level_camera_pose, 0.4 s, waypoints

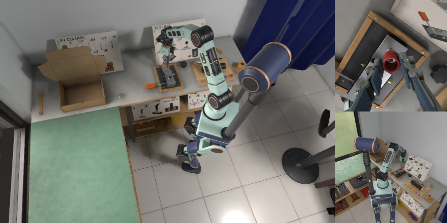R 62 1278 1113, 2 100 0, 42 -1 91, 32. Base. Camera 1392, 5 88 47, 100 -6 0
R516819528502600500542499591032 B500500500

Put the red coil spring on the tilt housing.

R515827528501600501542499591019 B501500500
